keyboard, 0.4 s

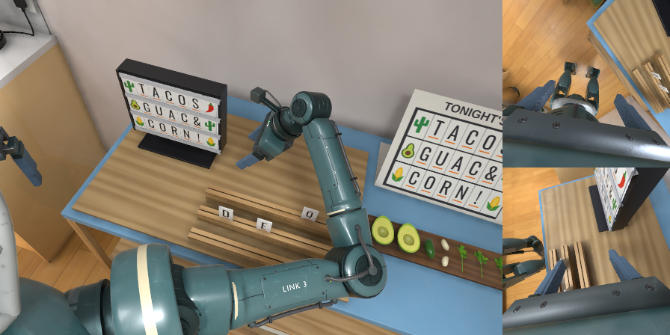R 33 605 511, -52 83 18, 31 -2 95, 81. L -369 452 288, 0 100 0, 95 0 30, 110. Base. Camera 832, 5 80 60, 100 -7 0

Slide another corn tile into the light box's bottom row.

R> d1 r60 s11 z29
